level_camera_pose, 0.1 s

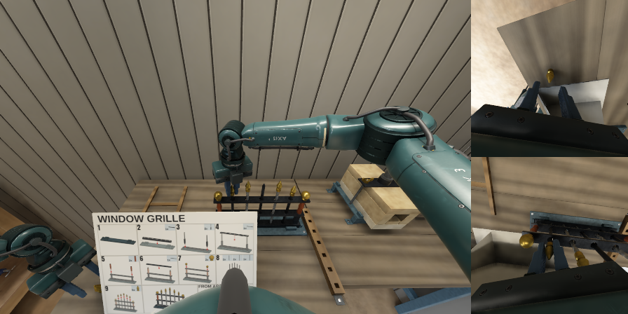R -12 402 346, -3 100 -1, 94 3 35, 15. L -410 554 140, 23 96 -12, 45 0 89, 38. Base. Camera 619, 0 60 80, 100 0 0
R497601337497600499594503535015 L397638285523596488545500589038 B500500500

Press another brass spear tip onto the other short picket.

R497601337498600499594503535000
